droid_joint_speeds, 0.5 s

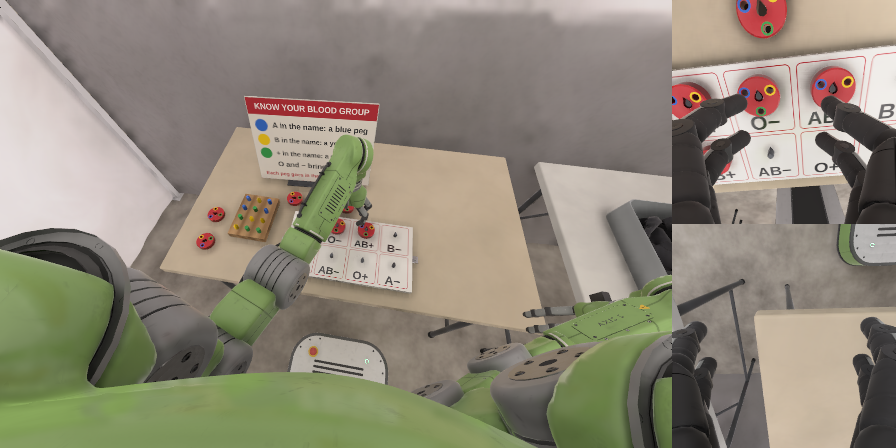R joints 60 -28 81 54 128 138 -22, 270 -527 109, 0 0 -100, 1 100 0, 126, tips 18 -74 147, 18 74 147, -18 74 147, -18 -74 147. L joints -20 -3 66 44 129 136 -129, 511 39 110, 0 0 -100, -13 -99 0, 62, tips 19 39 146, 18 -39 147, -18 -39 147, -18 39 147. Torso joints 735. Base. Camera 97 10 766, 49 8 -87, 16 -99 0

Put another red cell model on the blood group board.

[0.00, 0.00, 0.00, 0.00, 0.00, 0.00, 0.00, 0.00, 0.000, 0.000, 0.000, 0.000, 0.000, 0.000, 0.000, 0.000, 0.000, 0.000, 0.000, 0.000, 0.10, 0.57, -0.56, -0.24, 0.25, -0.39, 0.15, 0.50, 0.000, 0.000, 0.000, 0.000, 0.000, 0.000, 0.000, 0.000, 0.000, 0.000, 0.000, 0.000, 0.000, 0.000, -0.001, 0.000]
